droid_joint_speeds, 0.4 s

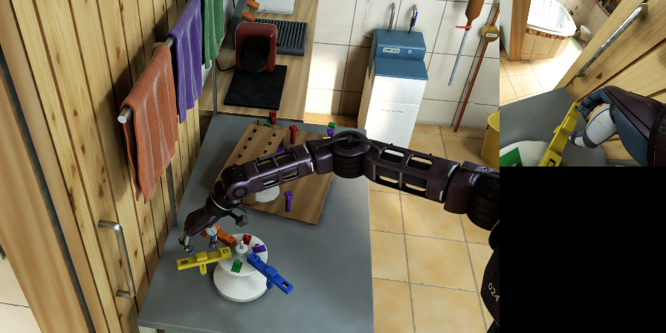R joints 83 53 -97 55 94 -42 0, 627 -395 157, -3 1 -100, 100 3 -3, 35, tips 12 15 104, 20 63 105, 5 63 105, -9 33 56, -18 33 50. Torso joints 751. Base. Camera 709 407 1093, -18 -74 -65, -97 23 2

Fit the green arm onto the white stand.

[0.00, 0.02, 0.01, 0.01, 0.01, 0.00, -0.02, 0.57, 0.000, 0.000, 0.000, 0.000, 0.000, 0.000, 0.000, 0.000, 0.000, 0.000, 0.000, 0.000, 0.000, 0.000, 0.000, 0.000, -0.028, -0.096, -0.259]
